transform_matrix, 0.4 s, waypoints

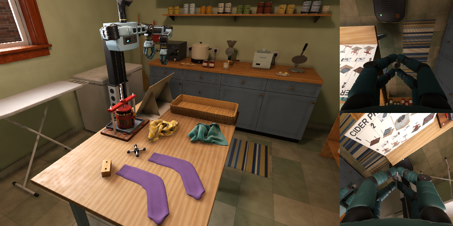R 398 -118 397, -1 1 -100, -50 -86 0, 0, tips 18 -5 130, 19 7 130, -19 6 131, -19 -7 130. L 400 117 299, 0 -1 -100, -3 100 -1, 0, tips 18 7 130, 19 -5 131, -19 -7 130, -19 6 130. Base. Camera 1319 -1466 725, -42 78 -47, 88 48 0
right matrix: 0.864 -0.504 -0.007 0.398 -0.504 -0.864 0.007 -0.118 -0.009 -0.002 -1.000 0.397; gripper: 0.000; thumb: 0.018 -0.005 0.130; index: 0.019 0.007 0.130; middle: -0.019 0.006 0.131; ring: -0.019 -0.007 0.130
left matrix: -1.000 -0.025 0.003 0.400 -0.025 1.000 -0.009 0.117 -0.003 -0.009 -1.000 0.299; gripper: 0.000; thumb: 0.018 0.007 0.130; index: 0.019 -0.005 0.131; middle: -0.019 -0.007 0.130; ring: -0.019 0.006 0.130
base: 0.000 0.000 0.000

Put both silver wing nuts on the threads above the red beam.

right matrix: 0.864 -0.504 -0.008 0.400 -0.504 -0.864 0.004 -0.115 -0.009 0.001 -1.000 0.397; thumb: 0.017 0.024 0.110; index: 0.020 -0.038 0.080; middle: -0.018 -0.041 0.074; ring: -0.018 0.039 0.080
left matrix: -1.000 -0.026 0.001 0.401 -0.026 1.000 -0.012 0.120 -0.001 -0.012 -1.000 0.298; thumb: 0.018 -0.024 0.109; index: 0.019 0.041 0.078; middle: -0.019 0.038 0.077; ring: -0.019 -0.039 0.080
base: 0.000 -0.032 0.081
